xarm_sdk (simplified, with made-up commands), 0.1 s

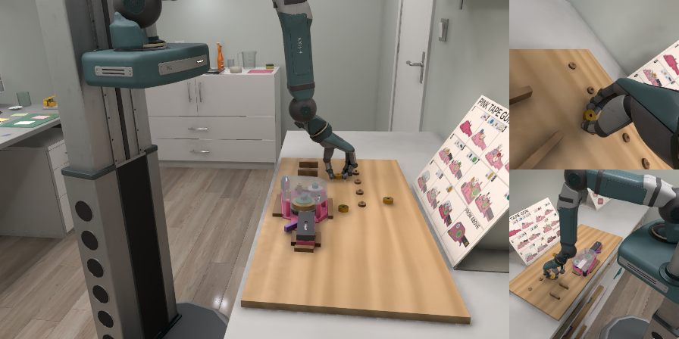R 487 292 31, 0 0 -100, 84 54 0, 21, tips 15 28 124, 24 63 125, 7 63 126. Base. Camera 771 -843 493, -41 84 -36, 90 43 -3
arm.set_servo_cartesian([486.8, 292.4, 30.9, -179.9, 0.1, 122.8])
arm.set_gripper_position(182)
arm.move_thumb(15.5, 27.8, 124.4)
arm.move_index(23.9, 63.5, 125.2)
arm.move_middle(6.7, 63.2, 125.5)
base.move(0.0, 0.0, 0.0)

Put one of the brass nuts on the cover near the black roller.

arm.set_servo_cartesian([486.8, 292.3, 30.7, -179.9, 0.1, 122.8])
arm.set_gripper_position(181)
arm.move_thumb(15.5, 26.9, 124.2)
arm.move_index(23.9, 59.5, 125.2)
arm.move_middle(6.7, 64.9, 125.3)
base.move(-0.1, 0.0, 0.0)
